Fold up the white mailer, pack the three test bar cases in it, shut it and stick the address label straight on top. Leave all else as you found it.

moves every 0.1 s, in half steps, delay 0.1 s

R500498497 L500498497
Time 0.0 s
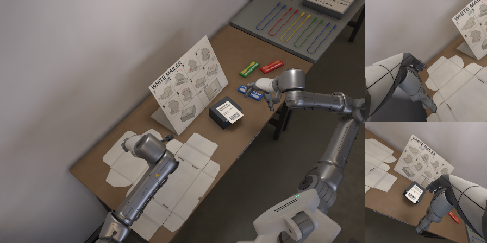C555 R563780465500600500430500572104t509490633i525612635m507613635r489613631e655779445 L444775404500600500570500428103t509510633i525388635m506387635r489387631e427756309

R501496496 L500496497
R501488496e499490502 L500488497e500492503
R502476497e499478502 L501478496e499480502
R501466498e499468502 L501466496e499470502
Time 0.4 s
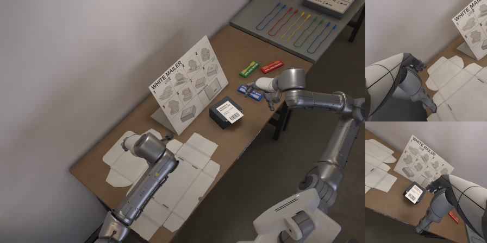C555 R563779465500600500430500572104t509490633i525612635m507613635r489613631e655778445 L444774405500600500570500428103t509510633i525388635m506387635r489387631e427755309

R500458497e499460502 L501458496e500462503
R500450497e497452500 L500450497e502456504
R501444496e497446500 L500446497e502454504
R501446496e497450500 L500448497e502456504
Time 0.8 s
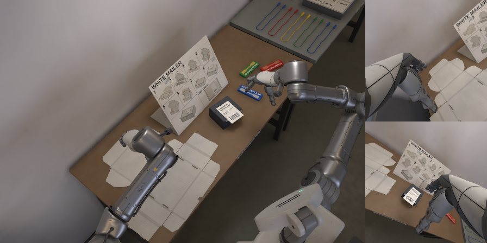C555 R563769465500600500430500572104t509490633i525612635m507613635r489613631e655769445 L444764404500600500570500428103t509510633i525388635m506387635r489387631e427746309

R501456496e499458502 L500456497e500460503
R500458497e499458502 L500456497e500460503
R500458497e499458502 L500458497e499460502
R501452496e499456502 L501454496e500458503
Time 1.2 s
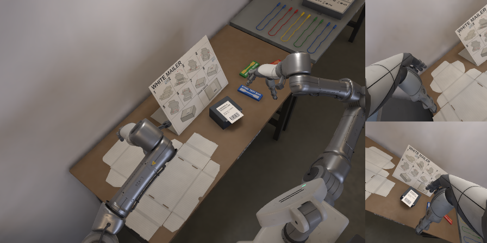C555 R563759465500600500430500572104t509490633i525612635m507613635r489613631e655759445 L444754405500600500570500428103t509510633i525388635m506387635r489387631e427737309

R501456496e499458502 L501456496e499460502
R502452497e499454502 L501452496e500456503
R501452498e499454502 L500452497e500456503
R500452497e499454502 L500454497e500458503
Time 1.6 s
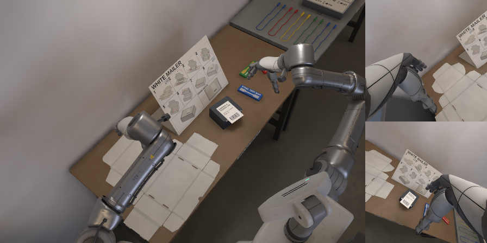C555 R563749465500600500430500572104t509490633i525612635m507613635r489613631e655750445 L444745405500600500570500428103t509510633i525388635m506387635r489387631e427727309

R501456496e499456502 L500456497e500460503
R501458496e499458502 L501458496e499460502
R501456496e499458502 L501456496e499458502
R501452496e499454502 L500452497e500456503
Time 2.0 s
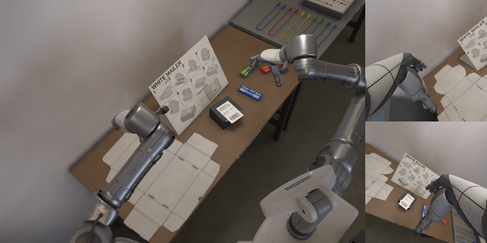C555 R563740465500600500430500572104t509490633i525612635m507613635r489613631e655740445 L444736405500600500570500428103t509510633i525388635m506387635r489387631e427718309

R501452496e499454502 L500452497e500456503
R500452497e497454500 L501454496e500458503
R500456497e499458502 L499458494e499462502
R501464496e499464502 L498464496e499464502
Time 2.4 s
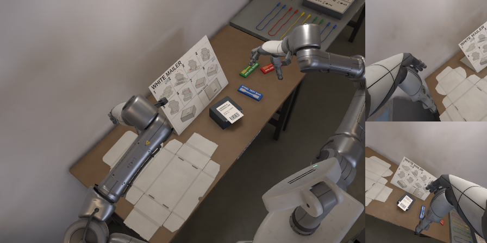C555 R563730465500600500430500572104t509490633i525612635m507613635r489613631e655731445 L444726405500600500570500428103t509510633i525388635m506387635r489387631e427708309

R501474496e499474502 L500474497e497470500
R501484496 L501484496
hold
L500498497
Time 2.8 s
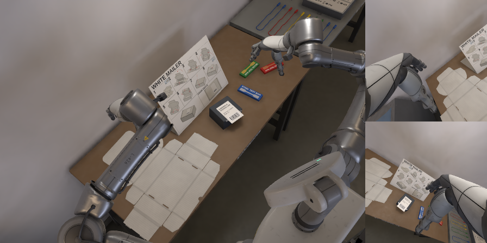C555 R563726465500600500430500572104t509490633i525612635m507613635r489613631e655725445 L444721404500600500570500428103t509510633i525388635m506387635r489387631e427701309

hold
hold
hold
B501498503
B503488516
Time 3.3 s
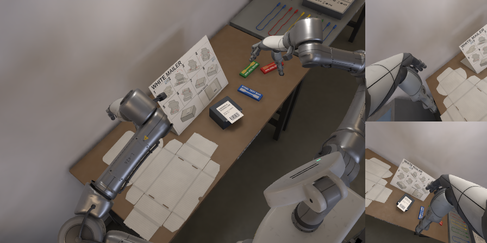C555 R563726465500600500430500572104t509490633i525612635m507613635r489613631e655725445 L444721405500600500570500428103t509510633i525388635m506387635r489387631e427702309

B506475533
B508465546
B509463549
B508468542
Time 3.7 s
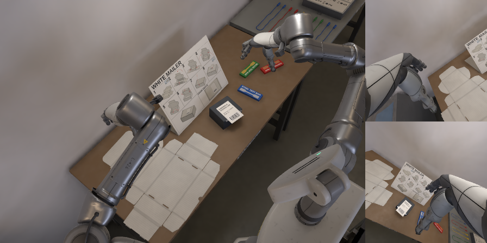C555 R554726471500600500424500565104t509490633i525612635m507613635r489613631e648725460 L441721400501600500576500435103t509510633i525388635m506387635r489387631e433702304

R501496496 B505480526
hold
hold
hold
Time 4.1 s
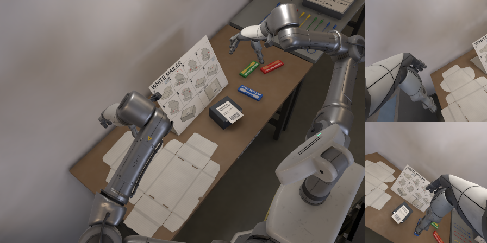C555 R546727479500600499419501559104t509490633i525612635m507613635r489613631e640724473 L439721399500600500581500441103t509510633i525388635m506387635r489387631e438702300

hold
hold
hold
hold
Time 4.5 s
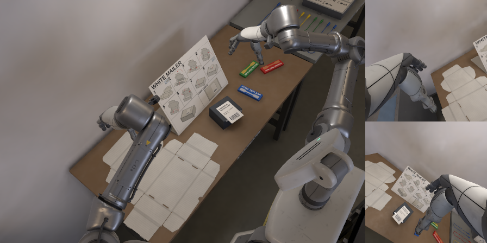C555 R546726477500600500419500559104t509490633i525612635m507613635r489613631e640725473 L439721398500600500581500441103t509510633i525388635m506387635r489387631e438702301

hold
hold
hold
Lm500501500
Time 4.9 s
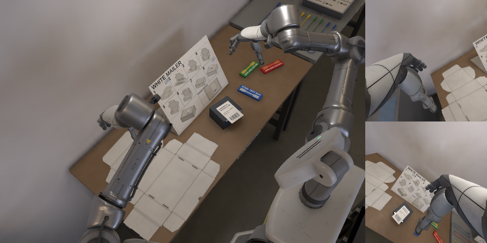C555 R546726477500600500419500559104t509490633i525612635m507613635r489613631e640725473 L439721398500600500581500441103t509510633i525388635m506387635r489387631e438701301

Li497500500m499516499r500509501
Li494500500m498543486r499540495
Li493500500m500558462r500566467
Li494500500m501545450r500556446
